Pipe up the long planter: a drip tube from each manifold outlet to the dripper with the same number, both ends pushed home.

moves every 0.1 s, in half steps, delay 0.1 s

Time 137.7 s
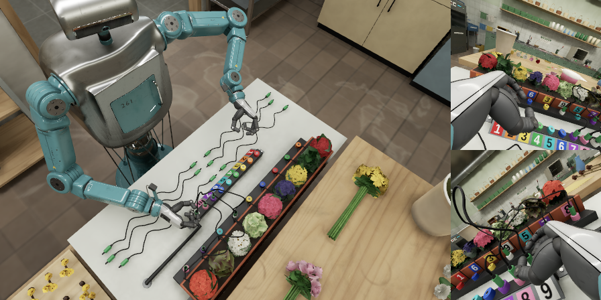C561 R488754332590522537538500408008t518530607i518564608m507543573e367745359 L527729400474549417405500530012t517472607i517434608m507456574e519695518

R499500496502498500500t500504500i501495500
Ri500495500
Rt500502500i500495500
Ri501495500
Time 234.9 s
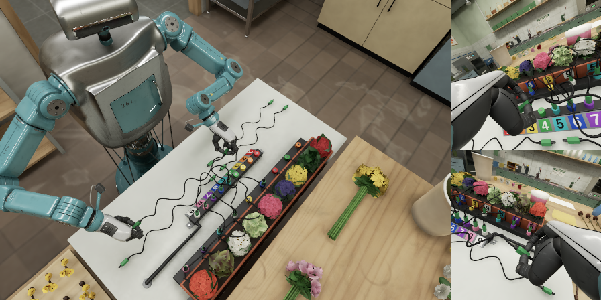C561 R440738315533588534575497433001t518535606i518557608m506544563e336709335 L514737383509591460407522530001t518466606i518443609m507455563e515722472

R569496551529502472500 L569492513470476499500e501502547
R569498551529502472500 L569494513470476499500e500502542
R569498551527502472500 L569494513468478499500e496504538
R569500551526502474500 L569494513468478499500e495508534
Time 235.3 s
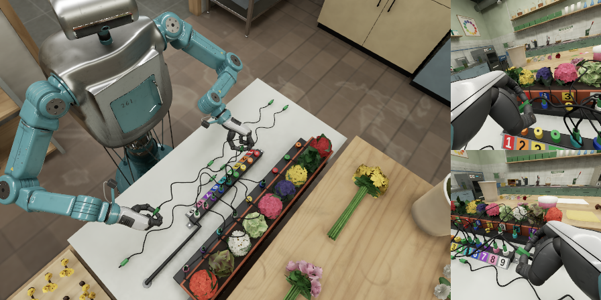C561 R456736326550571550573496432001t518535606i518557608m506544563e345721338 L529735385517580443404527509001t518466606i518443609m507455563e515722482

R569498551528502474500 L567494512470478499500e492508525
R569498553529500472500 L567494512470478499500e491508519
R569500553527500472500 L567492510470478499500e490510513
R571500553526502474500 L567494510469476501500e491512507
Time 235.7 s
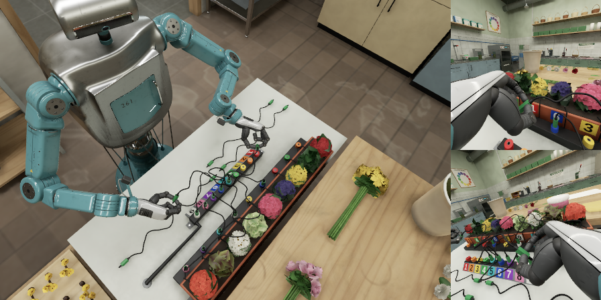C561 R471735338562548562572496431001t518535606i518557608m506544563e355733345 L545733387528566430404526487001t518466606i518443609m507455563e514724488

R571500553526502474500 L567496510467476501500e490512502
R571500553527502472500 L567494510468478499500e490512496
R571500553529502472500 L567494510470478499500e489512490
R571500553528502474500 L567494510470476499500e490512484
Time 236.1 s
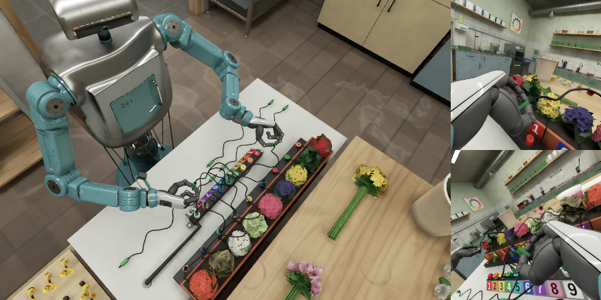C561 R487734350570521568570495429001t518535606i518557608m506544563e368742355 L560731389540549422408520466001t518466606i518443609m507455563e512726489

R571500553526502474500 L568494508470476499500
R567500553526502476500e561518550 L566500508470478499500
R558500545523502479500e556512545 L562516507472478500500
R547500534517502482500e550510546 L555534509474480500500
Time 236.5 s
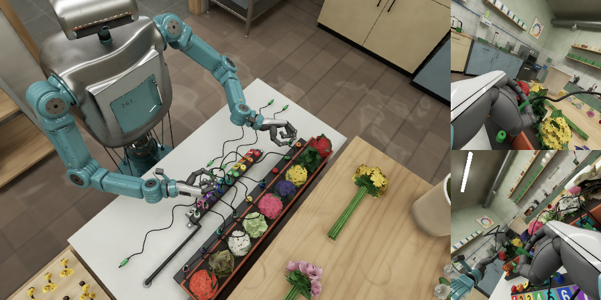C561 R502733361572494569569497428001t518535606i518557608m506544563e381747366 L575730390553531421416510447001t518466606i518443609m507455563e510729484

R527502520510502489500 L536550506482488499500e472528473
L516562502492494499500e459536475
L502568500e451538474
L500566500e453536477
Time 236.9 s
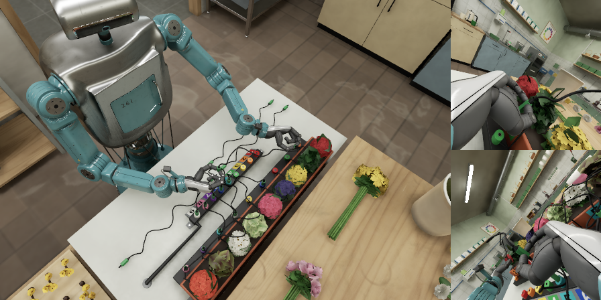C561 R507732365572485567568497427001t518535606i518557608m506544563e388749373 L581741391559522423420504440001t518466606i518443609m507455563e504734479

L500560500e459528477
L500550500e469520481
R500498500 L498528500e481510489
hold
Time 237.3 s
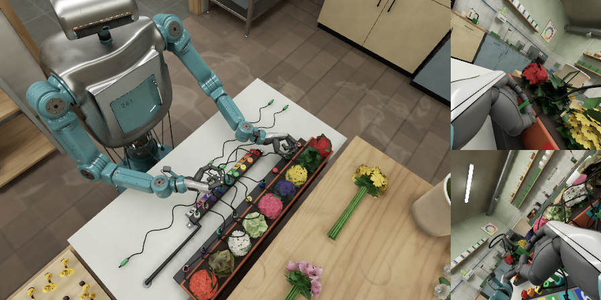C561 R507732364572485567568497427001t518535606i518557608m506544563e388749373 L581752391559523423420505440001t518466606i518443609m507455563e496740474

hold
hold
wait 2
L502498500
hold
